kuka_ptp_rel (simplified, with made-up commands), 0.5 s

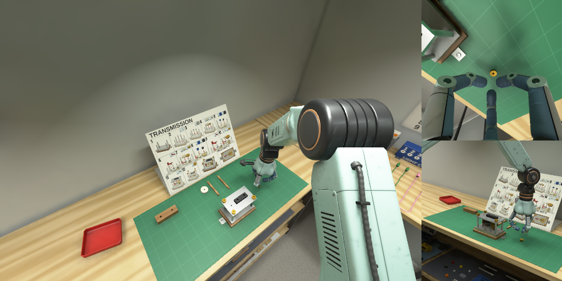R joints 8 38 93 1 40 32, 521 -74 52, 1 0 -100, 76 -65 1, 19, tips 0 -18 133, 15 8 132, -15 8 133. Torso joints 269. Base. Camera 57 201 725, 75 -8 -66, -11 -99 0

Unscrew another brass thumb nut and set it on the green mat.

PTP_REL {A1 -2.92, A2 -11.08, A3 12.11, A4 -0.76, A5 -1.14, A6 60.52}
GRIP(19.0)
